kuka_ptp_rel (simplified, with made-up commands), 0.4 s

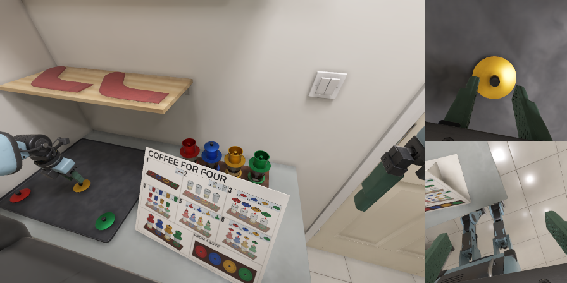R joints 129 50 -77 128 -58 104 -88, 300 -198 414, 0 0 -100, -14 -99 0, 110. L joints 97 80 -111 69 -78 53 -13, 413 662 64, 17 0 -99, 1 -100 0, 40. Torso joints 487. Base. Head 15 40. Camera 136 22 619, 74 20 -64, 26 -97 0

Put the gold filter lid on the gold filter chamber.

R: PTP_REL {A1 -0.03, A2 -0.07, A3 -0.03, A4 -0.10, A5 -0.05, A6 0.01, A7 -0.04}
L: PTP_REL {A1 -2.02, A2 -1.47, A3 -0.16, A4 -1.82, A5 1.49, A6 -1.82, A7 -0.91}
